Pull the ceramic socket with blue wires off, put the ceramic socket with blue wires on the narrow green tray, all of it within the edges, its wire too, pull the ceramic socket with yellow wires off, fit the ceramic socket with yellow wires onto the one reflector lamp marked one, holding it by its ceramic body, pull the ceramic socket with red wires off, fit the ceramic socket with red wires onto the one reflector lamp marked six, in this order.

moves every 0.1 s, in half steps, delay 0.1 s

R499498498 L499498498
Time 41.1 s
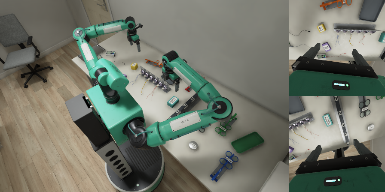C551 R516707433500600500555500417110e563665354 L454708546500600501555500416110e363659528

B500500504
B500500514
B500500528
B500500542
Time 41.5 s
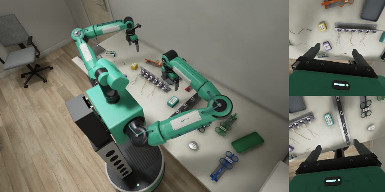C551 R515707435499600500557500418110e563665357 L450708547500600501557501418110e360659527

B500500553
B500500562
B500500569
B500500573
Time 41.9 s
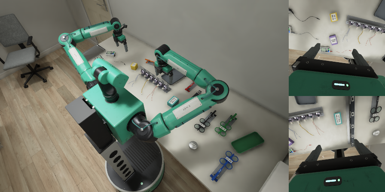C551 R505707450500600500570500429110e566665379 L422708549500600500570500429110e339659516

B500500575
B500500572
B500500567
B500500559
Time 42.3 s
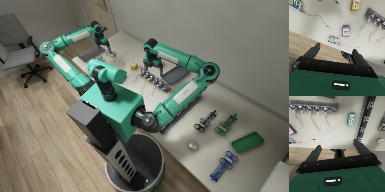C551 R488707467500600499584500446110e564665411 L386708545500600500584500446110e313659495

B500500549
R503500497 B500500536
B500500523
hold
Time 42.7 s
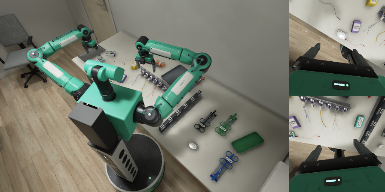C551 R477707475500600499591500458110e558665431 L365708539500600500590500457110e298659477

hold
R500502500500500500495 B500500500
R492514514502502499500
R479528534505506497489
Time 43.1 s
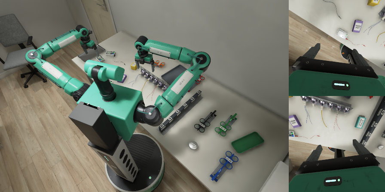C551 R476708476500600500591500458105e557666434 L364708539500600500591500458110e296659475

R469546554508510494500
R463558567510512494490
R462562571510514494500
R462562573510514492491
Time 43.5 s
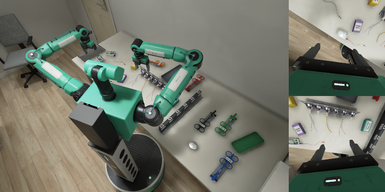C551 R469718489504600504587499451084e550668443 L364708539500600500591500458110e296659475

R459562574512512493500e440514552
R458562572512512493490
R460560572512514493500
R459562574512514495490
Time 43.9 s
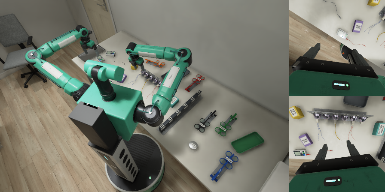C551 R460732505511599510582497443065e537672455 L364708539500600500591500458110e296659475

R461562575512512495500
R464562573512512493489
R464566571512514493500
R469570568512514493496
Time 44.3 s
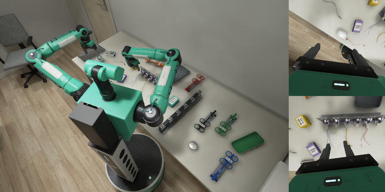C551 R452746522517597516576498435044e523678465 L364708539500600500591500458110e296659475

R479576563512514493500
R490576553512512493500
R498564537510510494500
R504544522507506496500
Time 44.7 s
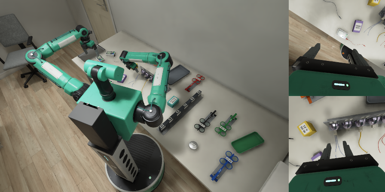C551 R447763535524595521569499427040e509688471 L364708539500600500591500458110e296659475

R506522508
hold
R502498499502500501500
R501498498
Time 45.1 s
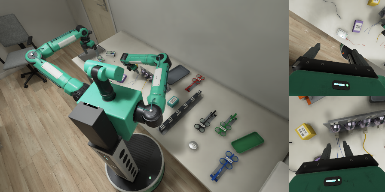C551 R448767537526594523567499426040e507691472 L364708539500600500591500458110e296659475

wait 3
R501496496
hold
R503496497
hold
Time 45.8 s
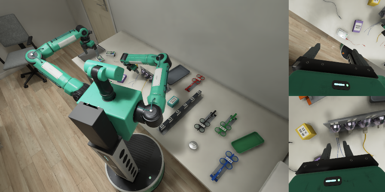C551 R448767537526594523567500426040e507691472 L364708539500600500591500458110e296659475

hold
hold
R506518502499502502495
R513538506499502502494
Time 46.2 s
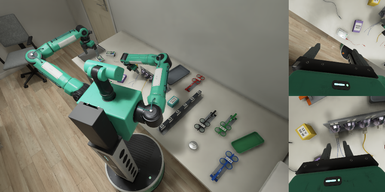C551 R449767537525594523567500426040e507691472 L364708539500600500591500458110e296659475

R518550509499500502500
R516548509
R513538506
R507524504
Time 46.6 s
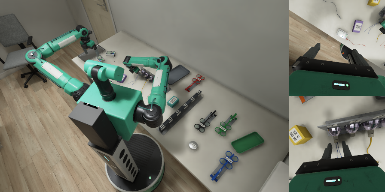C551 R452778539525594522567500426034e508697472 L364708539500600500591500458110e296659475

R504512501
hold
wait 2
R501498498500500500494
R502498499500500500466
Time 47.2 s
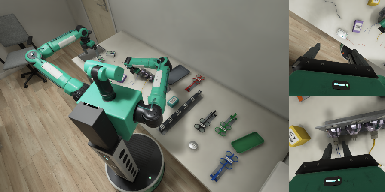C551 R452781539525594522567500426034e508699473 L364708539500600500591500458110e296659475

hold
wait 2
R501498498
R497498495
R494498492
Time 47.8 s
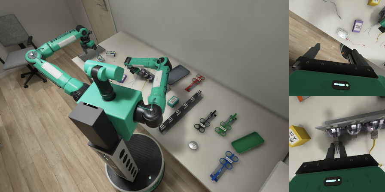C551 R452781540525594522567500426016e508699473 L364708539500600500591500458110e296659475

R489498487
R486498484499500502500
R484498483
R489498487
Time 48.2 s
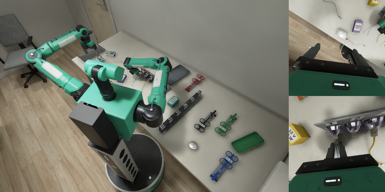C551 R451781538524594522567500425016e507699473 L364708539500600500591500458110e296659475

hold
R501498498
hold
hold
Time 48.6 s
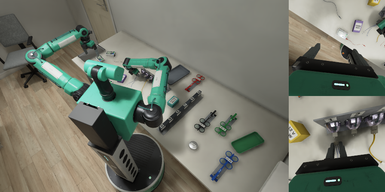C551 R450781537524594522567500425016e507699473 L364708539500600500591500458110e296659475

R498472493
R494444490
R492416490500502500500
R490398489499504502500
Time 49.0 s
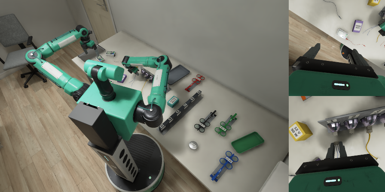C551 R449773536524594522567501425016e508696472 L364708539500600500591500458110e296659475

R496390484499506502500
R506394479498506501500
R524404465498508501500
R542416451497508503500
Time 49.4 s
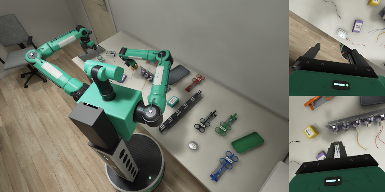C551 R448753533524595521564501423016e510683470 L364708539500600500591500458110e296659475

R562440440499508504500
R576464431499508502500
R584484427498508501500e585478454
R584496425498508501500
